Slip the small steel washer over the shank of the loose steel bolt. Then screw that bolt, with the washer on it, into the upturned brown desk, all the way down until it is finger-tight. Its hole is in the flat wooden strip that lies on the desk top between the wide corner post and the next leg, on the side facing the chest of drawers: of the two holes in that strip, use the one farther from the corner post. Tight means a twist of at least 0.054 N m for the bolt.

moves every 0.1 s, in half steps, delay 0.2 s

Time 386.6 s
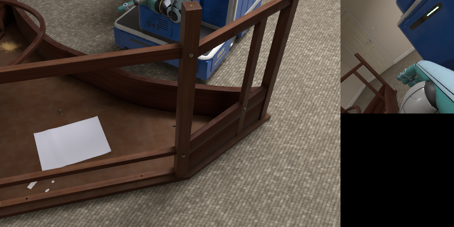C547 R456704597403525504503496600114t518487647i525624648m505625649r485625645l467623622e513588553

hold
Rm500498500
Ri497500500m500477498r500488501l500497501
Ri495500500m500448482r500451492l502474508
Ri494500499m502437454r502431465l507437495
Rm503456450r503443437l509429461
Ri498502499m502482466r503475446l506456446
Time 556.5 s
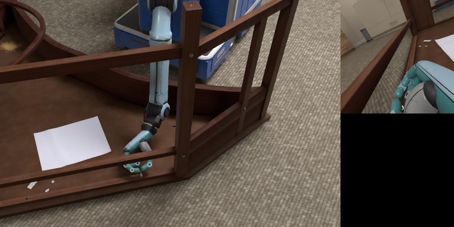C547 R477808459524553418403505475000t521542628i522565630m508552585r488548576l475547569e496681562

hold
R500504500
R500504500
R501506502
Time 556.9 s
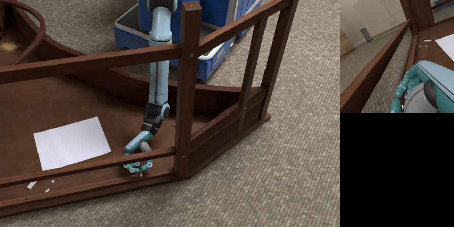C547 R477808459524553418403505475000t521542628i522565630m508552585r488548576l475547569e496682563

R500506500
R500504500
R500502500
hold
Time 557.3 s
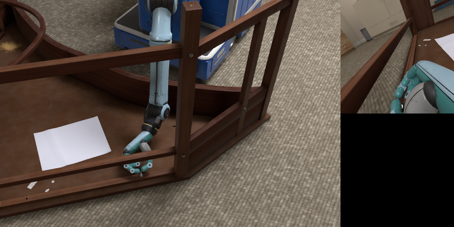C547 R477809460524553418403505475000t521542628i522565630m508552585r488548576l475547569e496683563

R500500500
hold
hold
R500502500502500499500
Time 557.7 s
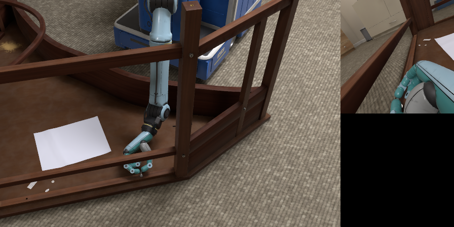C547 R477809460524553418403505475000t521542628i522565630m508552585r488548576l475547569e496683563

R502502499503500500500
R500504497506500501500
R500502497507500502500
R500504500510500503500
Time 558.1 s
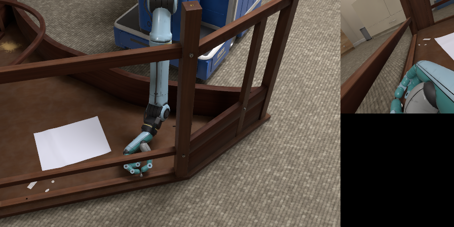C547 R478810459524554419403505475000t521542628i522565630m508552585r488548576l475547569e496683563

R500504500510500503500
R500504500511500501500
R500502500511498504500
R500502500510498503500
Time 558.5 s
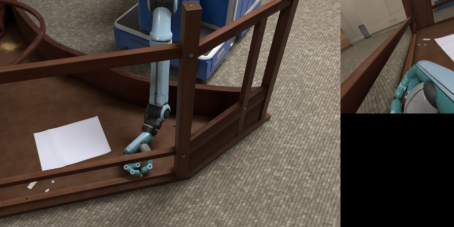C547 R477810459523558422403505476000t521542628i522565630m508552585r488548576l475547569e496682562

R500502500510500503500
R500502500506500501500
hold
R500500500
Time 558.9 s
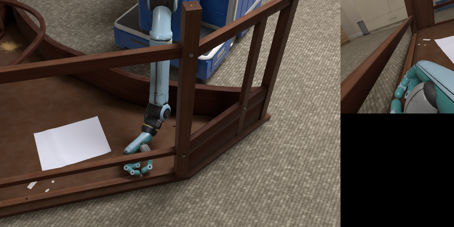C547 R477811460522562425403505475000t521542628i522565630m508552585r488548576l475547569e496680560

Ri500499499l500500499
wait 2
Rt500501500i500499500
Rt500501500i500500501
Rt500499500i500501500l500500501
hold
R499500498500498500500t501498500i500502500
R500500500t500498500i499502500
R501500502503492507500t500496500i499507500m500500501r500500501
